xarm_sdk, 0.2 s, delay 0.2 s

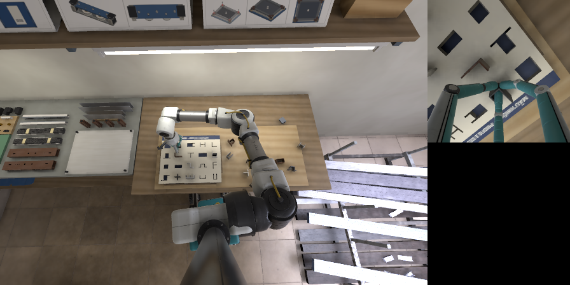R 449 162 896, 3 0 -100, 98 19 3, 6, tips 0 -9 199, 8 4 200, -9 5 199. Base. Camera 34 -11 1974, 36 -5 -93, -14 -99 0
arm.set_servo_cartesian([449.3, 162.4, 895.6, 178.1, 0.1, 100.9])
arm.set_gripper_position(27)
arm.move_thumb(0.0, -8.6, 199.4)
arm.move_index(7.5, 4.2, 199.9)
arm.move_middle(-9.1, 5.0, 199.5)
base.move(0.0, 0.0, 0.0)

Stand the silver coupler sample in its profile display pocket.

arm.set_servo_cartesian([449.3, 162.3, 895.6, 178.1, 0.1, 100.9])
arm.set_gripper_position(74)
arm.move_thumb(0.0, -13.6, 199.4)
arm.move_index(12.5, 7.2, 199.9)
arm.move_middle(-11.8, 7.3, 199.5)
base.move(0.0, -0.1, 0.0)
